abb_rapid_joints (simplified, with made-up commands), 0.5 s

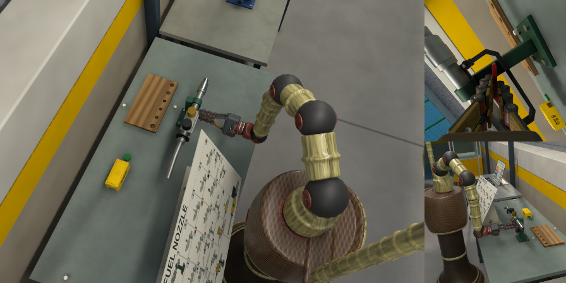R joints 66 65 47 67 119 90 -58, 491 -429 116, 100 -8 1, 5 51 -86, 7. Torso joints 425. Base. Camera 366 435 1556, 2 -46 -89, -97 -23 9
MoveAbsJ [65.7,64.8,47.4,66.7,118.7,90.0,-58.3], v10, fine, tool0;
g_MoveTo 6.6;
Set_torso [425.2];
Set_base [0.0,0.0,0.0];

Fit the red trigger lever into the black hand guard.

MoveAbsJ [64.3,65.8,46.6,65.9,120.1,89.8,-55.6], v30, fine, tool0;
g_MoveTo 21.6;
Set_base [0.0,0.1,0.0];
